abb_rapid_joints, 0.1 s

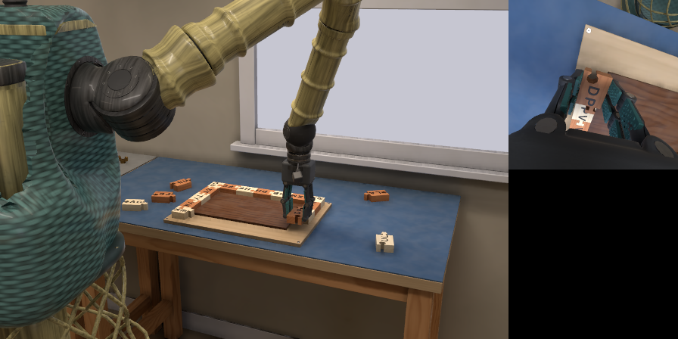R joints 136 42 -1 122 -80 -28 51, 551 -427 64, 0 1 -100, 10 100 1, 43. Torso joints 718. Base. Camera -841 -752 678, 90 29 -33, 30 -95 -1
MoveAbsJ [135.7,41.8,-1.4,121.9,-79.7,-27.6,51.2], vmax, fine, tool0;
g_MoveTo 42.9;
Set_torso [718.1];
Set_base [0.0,0.0,0.0];

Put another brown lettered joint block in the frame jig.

MoveAbsJ [135.1,41.6,-1.4,121.8,-80.1,-27.1,51.7], vmax, fine, tool0;
g_MoveTo 33.5;
